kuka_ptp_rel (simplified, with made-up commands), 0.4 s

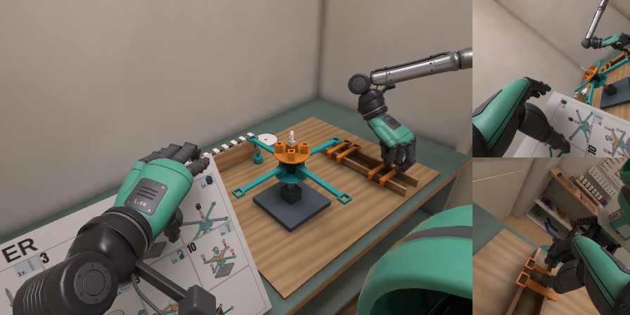R joints 99 54 -110 92 115 -107 -144, 384 -294 68, -8 0 -100, -100 -1 8, 18, tips 15 30 125, 24 63 125, 6 63 126, -10 40 66, -22 39 59. L joints -5 40 37 134 101 -67 -46, 405 251 266, 54 -39 -74, -34 70 -62, 96, tips 15 12 123, 21 -106 124, 4 -106 125, -13 -107 122, -28 -104 102. Torso joints 254. Base. Camera 75 360 565, 70 -43 -57, -57 -82 -9

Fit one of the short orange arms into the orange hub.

R: PTP_REL {A1 -2.01, A2 -0.88, A3 -0.29, A4 -1.01, A5 -1.17, A6 1.29, A7 -0.51}
L: PTP_REL {A1 -0.04, A2 -0.04, A3 0.07, A4 0.02, A5 0.04, A6 -0.04, A7 -0.03}
